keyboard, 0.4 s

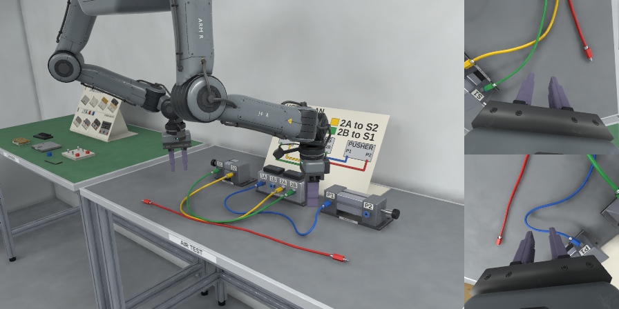R 191 491 1105, -1 100 0, -1 0 100, 31. L -208 491 1433, 0 100 0, -99 0 -14, 31. Base. Camera 591, -2 30 95, 100 5 0

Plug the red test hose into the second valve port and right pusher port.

R> d11 f4 s47 e15 L> a31 f4 s22 q16
